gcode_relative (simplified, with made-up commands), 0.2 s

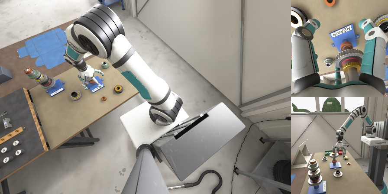R 579 269 943, 7 2 -100, 95 31 8, 151, tips 0 -83 147, 79 -26 147, 55 64 146, -55 62 147, -79 -25 146. Base. Camera -7 158 1644, 32 -21 -92, -53 -85 0

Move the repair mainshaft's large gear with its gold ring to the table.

G91 G1 X0.3 Y-0.2 Z30.5 A0.0 B0.0 C0.0 S135.5
M100 (middle) -1.2 1.1 -1.0
M100 (ring) 0.9 1.6 -1.2
